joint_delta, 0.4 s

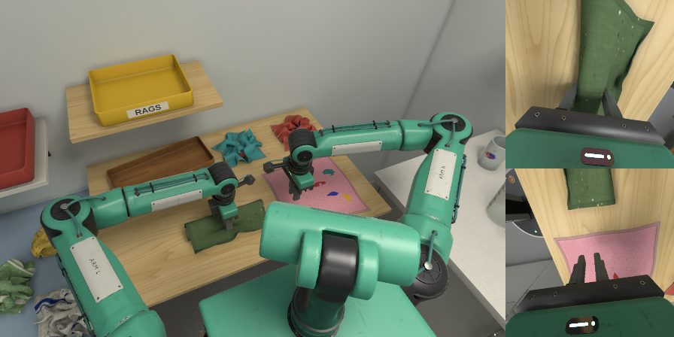R joints 104 53 -101 125 96 -85 -19, 465 -216 97, 0 0 -100, 100 0 0, 18. L joints 92 20 -99 107 88 -81 -3, 504 2 25, 3 0 -100, -100 0 -3, 46. Torso joints 621. Base. Camera -68 157 921, 61 -27 -74, -39 -92 1

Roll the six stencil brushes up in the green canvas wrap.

R502500502500503498500500 L548509495551451500554490 T498 B500500500
